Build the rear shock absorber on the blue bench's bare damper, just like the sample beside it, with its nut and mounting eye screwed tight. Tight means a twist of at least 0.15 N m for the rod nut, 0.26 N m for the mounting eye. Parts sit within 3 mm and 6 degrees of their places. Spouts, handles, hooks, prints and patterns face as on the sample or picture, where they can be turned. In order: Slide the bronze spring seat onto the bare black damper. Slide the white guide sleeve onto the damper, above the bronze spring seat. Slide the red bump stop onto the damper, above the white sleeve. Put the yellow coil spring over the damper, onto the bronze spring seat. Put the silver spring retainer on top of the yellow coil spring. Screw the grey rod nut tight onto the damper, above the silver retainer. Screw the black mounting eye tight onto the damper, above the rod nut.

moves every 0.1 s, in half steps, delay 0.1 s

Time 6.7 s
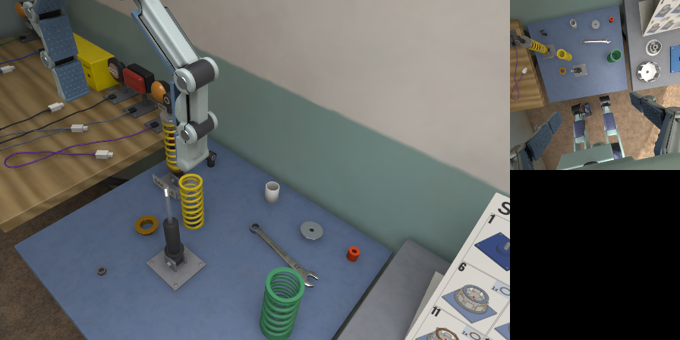C542 R478547315500600500582500443138e411458260

hold
B505499500
B517498500
B530497500
B534496500
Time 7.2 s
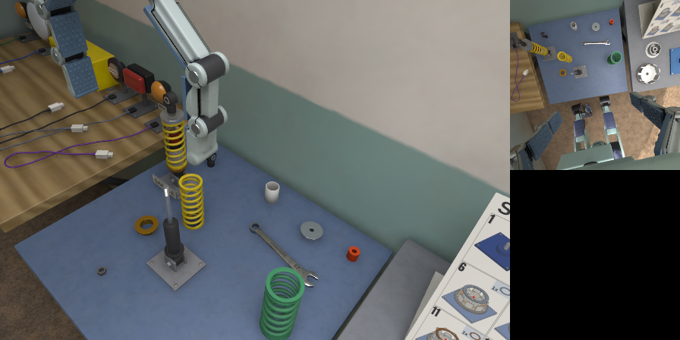C542 R481546318500600500582500443138e413458262

B525497500
hold
hold
hold
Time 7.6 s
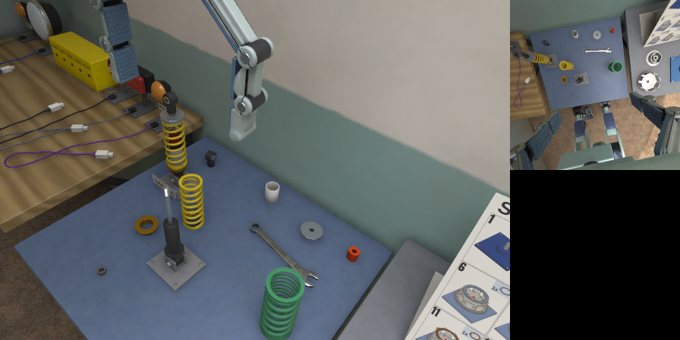C542 R487547325500600500582500443138e421458270

hold
hold
hold
R504480514500500500460
R505460528498500499460
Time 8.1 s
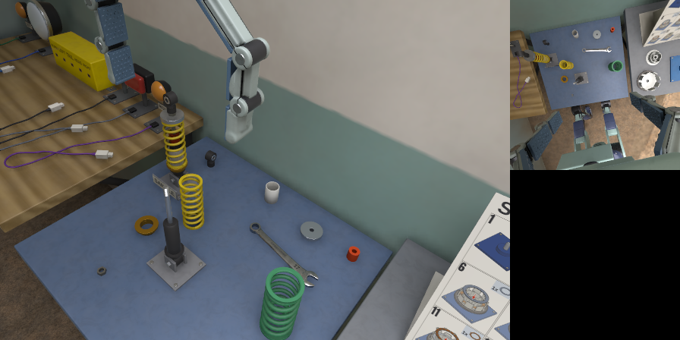C542 R486547324500600500582500443138e420458270

R497468544498500499460
R485490555500500500460
R473522561500500500460
R461548562500500500467
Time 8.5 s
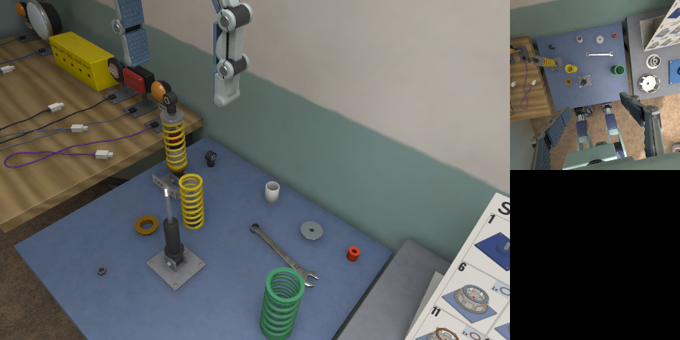C542 R486541333500600499582499443099e422459273

R455568557504506498500
R452578551507510495500
R453582544512518492500
R454586542516526487500
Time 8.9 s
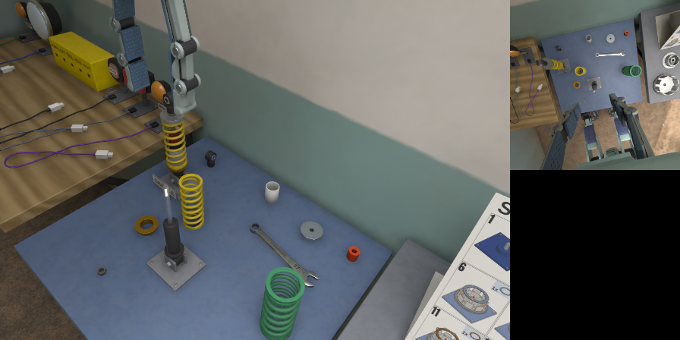C542 R477554345502600501580499440066e423460278

R455588538517528486500
R456588534516528484500
R459590531516530484500
R459592531514530483500
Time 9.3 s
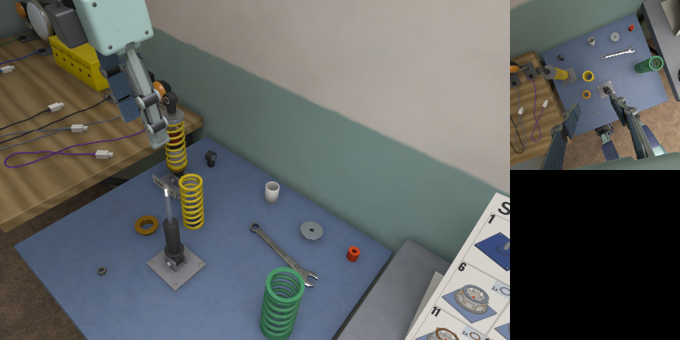C542 R467573354513599510566499425066e421460280

R461594528513528485500
R461594525511528483500
R462596520511528483500
R462598518510530482500
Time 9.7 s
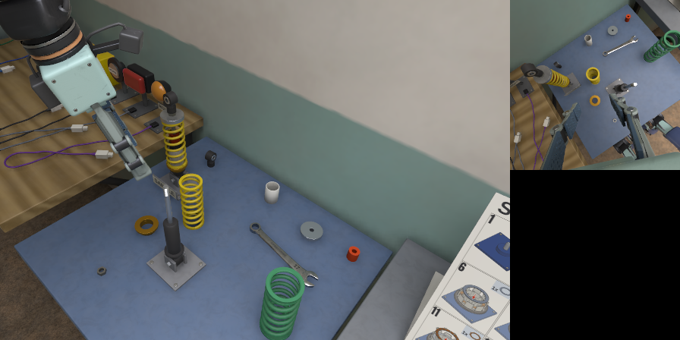C542 R458594360528595514548499412066e419464292

R468600510508530481500
R474598507508528481500
R486578501506522484500
R497554495505516488500
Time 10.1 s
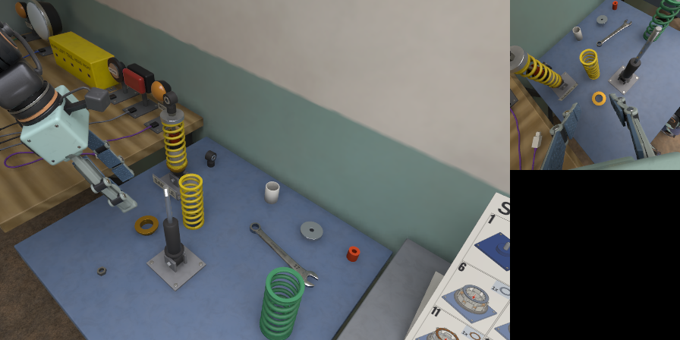C542 R451615362543590512529499404066e400476315

R502526494504510493500
R500508497
R500500500
hold
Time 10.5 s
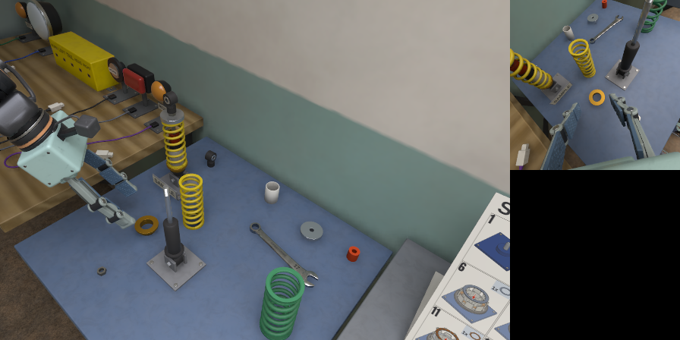C542 R450623361549586511521500402066e389485322

hold
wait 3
R510518498
R520536498
R526546501
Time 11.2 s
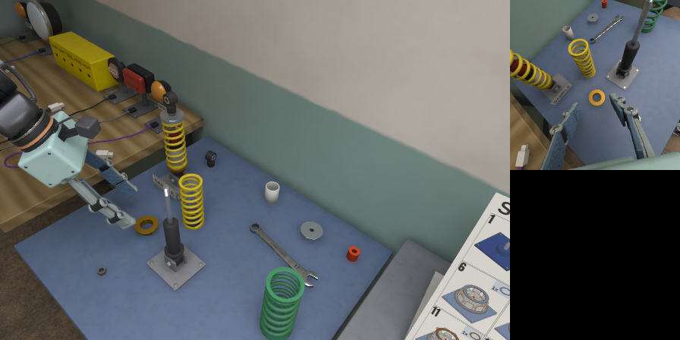C542 R451624361549586511521500402066e388486323

R526544503
R520536504
R513526503
R507512501
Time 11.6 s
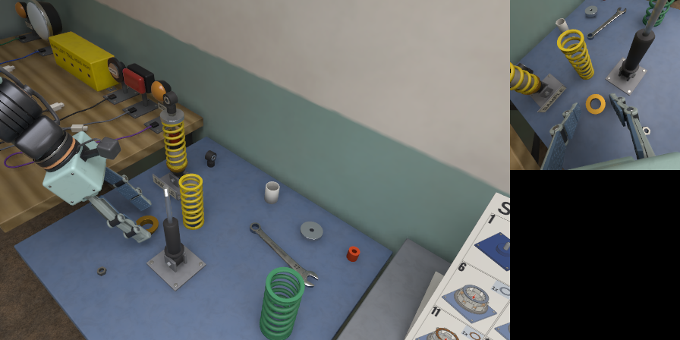C542 R456633362549587510521500402066e386496331

hold
hold
hold
R500500500499500502471
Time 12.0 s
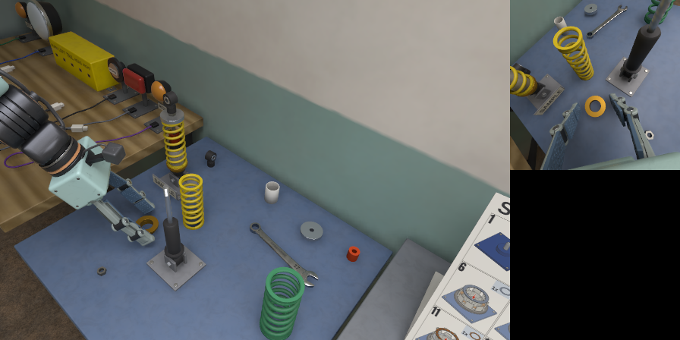C542 R457635362549586511521500402066e385498332

hold
hold
hold
hold
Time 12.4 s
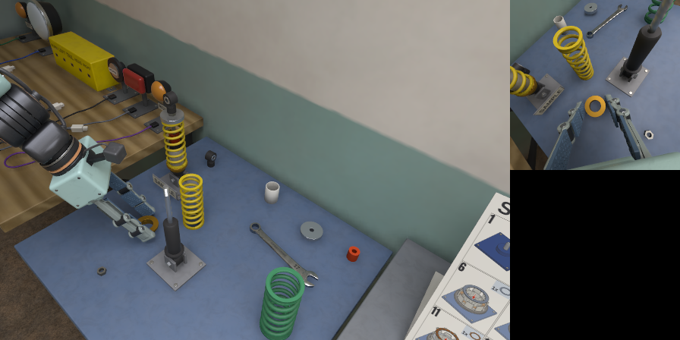C542 R457635362548587510521500402044e387497332

hold
R500496500
R500472500501502498493
R502442501503504500504
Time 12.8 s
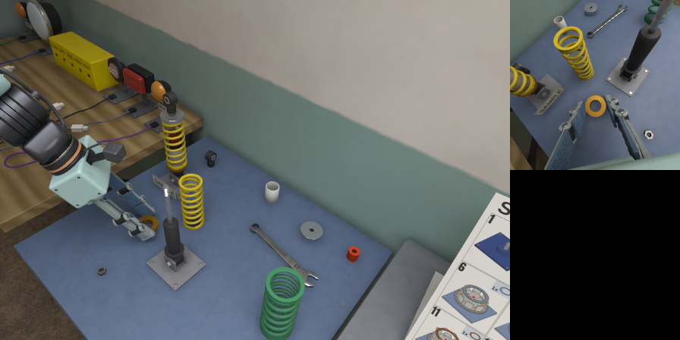C542 R457634362549587510521500402043e387497332

R503414500502508501500
R507400495499510502500
R512392492500512500500
R515394489500512500500
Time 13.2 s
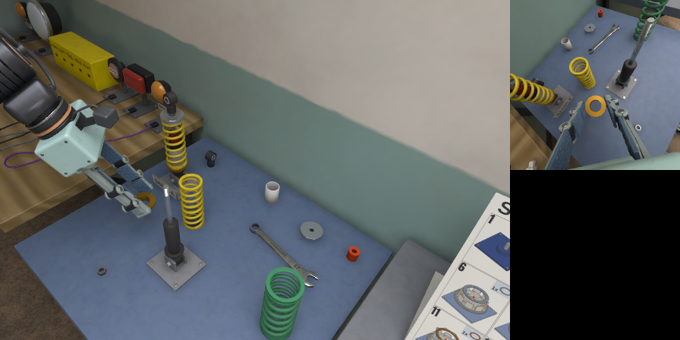C542 R458615361549587508515501401044e397481320

R518396481498510499500
R523400475498510499500
R530404468500512500500
R536412460500512500500
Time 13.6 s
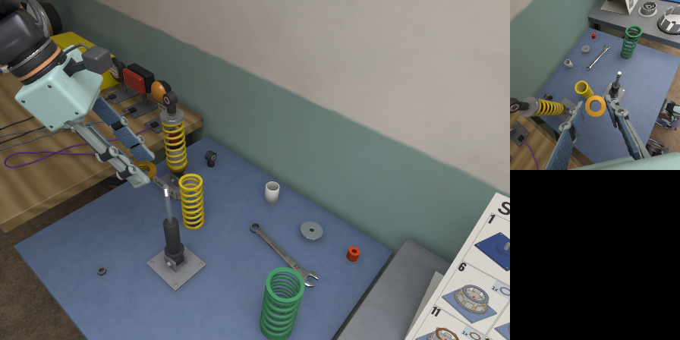C542 R462593357550587504507501400044e405467302

R541432451498510499500
R544452448498508499500
R541476451498506499500
R532498462500504500500
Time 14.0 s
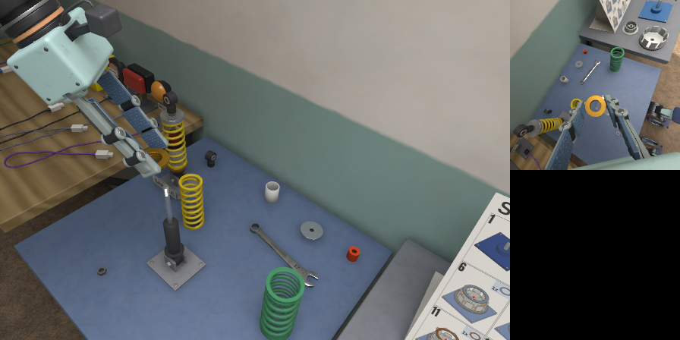C542 R471579346549587501501501400044e410461286

R519504480
R505502494498502499500
R500500500
hold
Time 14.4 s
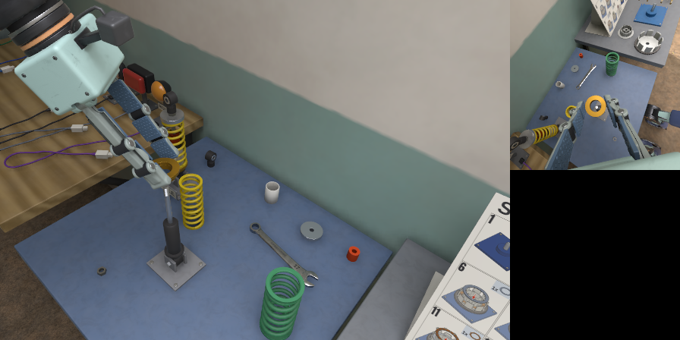C542 R475580342550587499499500400044e411460284

hold
hold
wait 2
R499524502
R497550503
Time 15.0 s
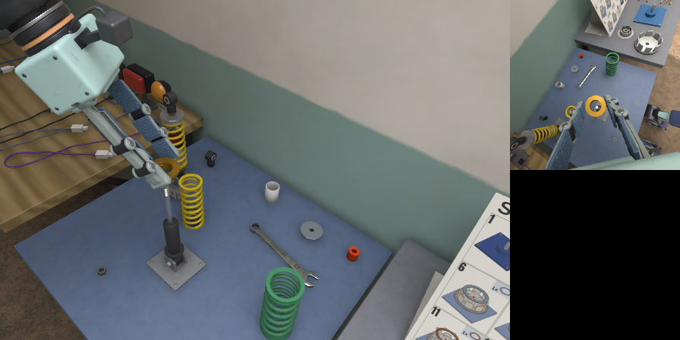C542 R475580343550587500499500400044e411460284

R499568502
R499574502
R500576500
R500570500
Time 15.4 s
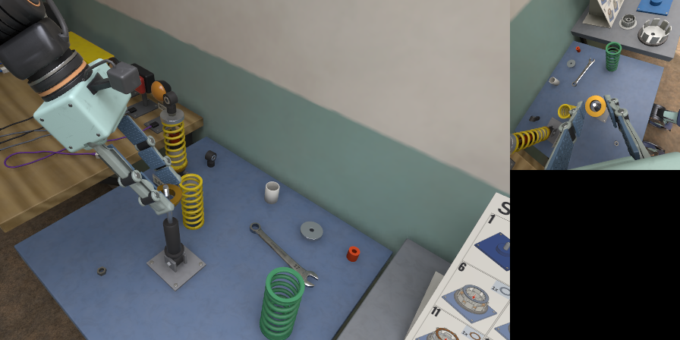C542 R474595343550587499498500400044e410465296

R498554499
R498542499
R500546500
R500560500
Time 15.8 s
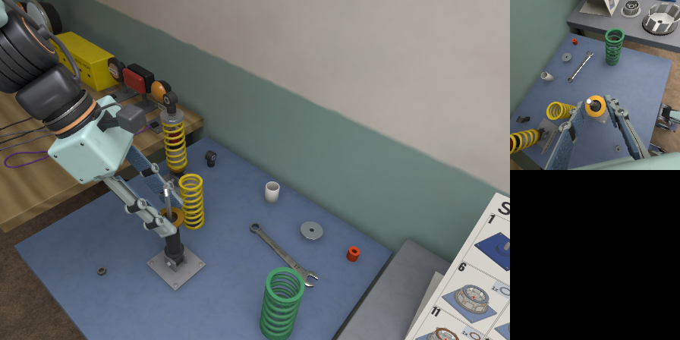C542 R474607343550587499498500400044e407471308

R500566500
R497562500
R500544500
R500526500
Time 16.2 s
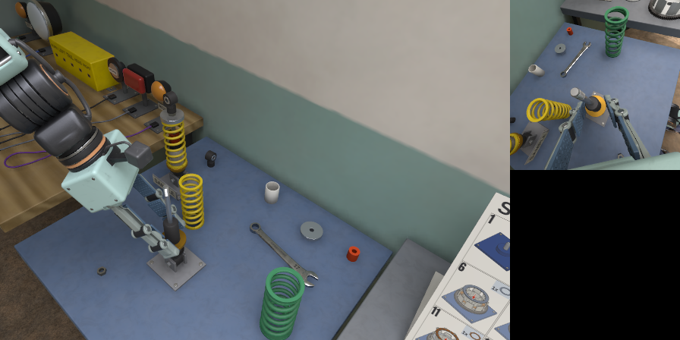C542 R474621343550587499498500400044e402482322

hold
hold
hold
R500500500499500502516
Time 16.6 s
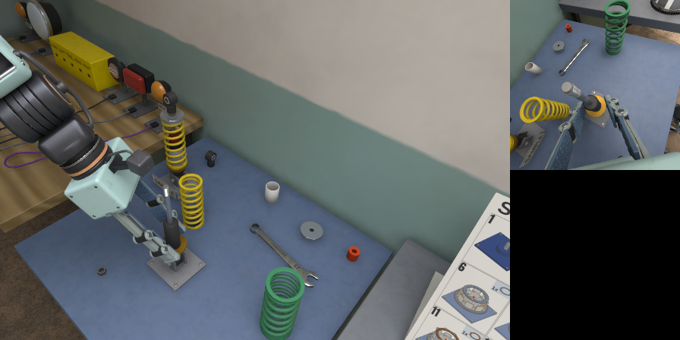C542 R474623343550587499498500400044e401485325

hold
hold
hold
R497498500
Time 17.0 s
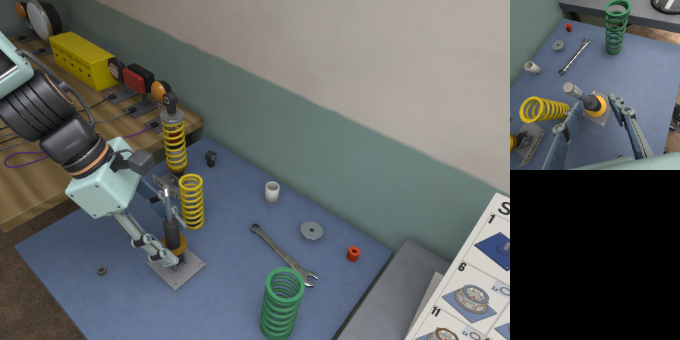C542 R474623343549587499499499400060e402485325

R487480500
R475458502e506458455
R461438512e513442435
R457426524e514440423
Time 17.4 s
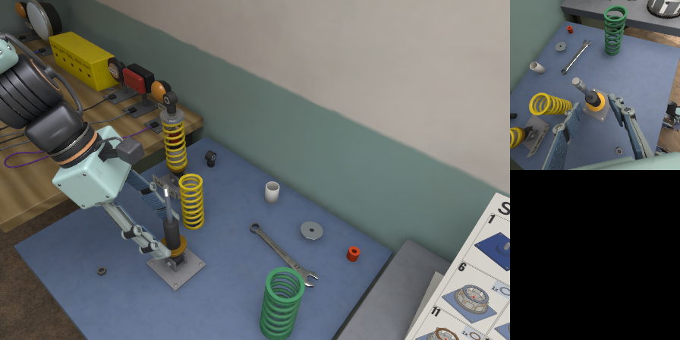C542 R471617343549587499499500400060e402480320

R462416533500500500500e516446425
R474414541e518458434
R495420550
R514426558
